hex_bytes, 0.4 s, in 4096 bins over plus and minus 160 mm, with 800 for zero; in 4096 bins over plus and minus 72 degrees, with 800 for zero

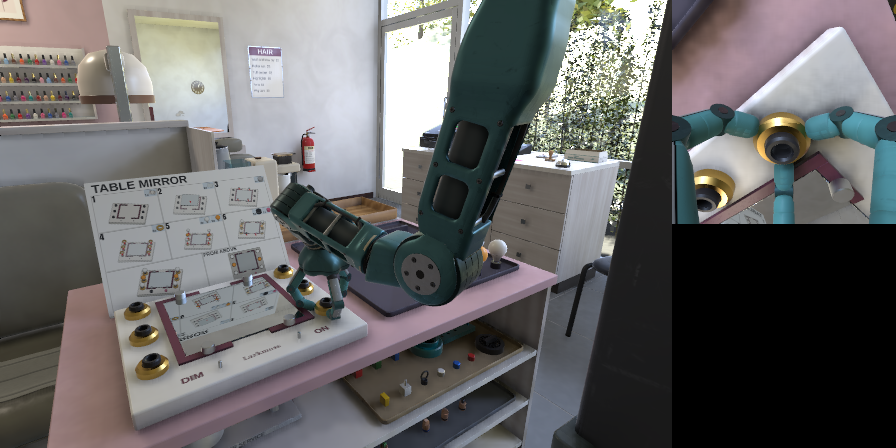R -28 398 677, 0 100 0, -61 0 -79, 43, tips 0 -32 137, 25 14 136, -25 14 137. Base. Camera 427, -1 30 95, 100 2 0

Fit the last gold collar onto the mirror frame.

8028017E77FD7FE810B868007B781C8438358297BA837825800800800
